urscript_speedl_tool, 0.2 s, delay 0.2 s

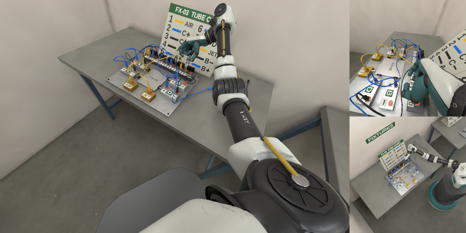R 78 348 588, -37 84 -39, -75 -2 66, 11, tips 17 29 106, 17 66 107, 6 43 75, -10 40 66, -22 39 59. Base. Head -27 48. Camera 486, 6 84 55, 100 -7 0

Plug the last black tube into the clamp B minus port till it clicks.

speedl(in_tool([-0.001, 0.004, 0.002, 0.00, 0.00, 0.00]), a=5)
rq_move(226)
set_thumb([0.000, 0.000, 0.000])
set_index([0.000, 0.000, 0.000])
set_middle([0.000, 0.000, 0.000])
set_ring([0.000, 0.000, 0.000])
set_little([0.000, 0.000, 0.000])
set_base([-0.016, 0.000, -0.26])
set_head([0.00, 0.00])
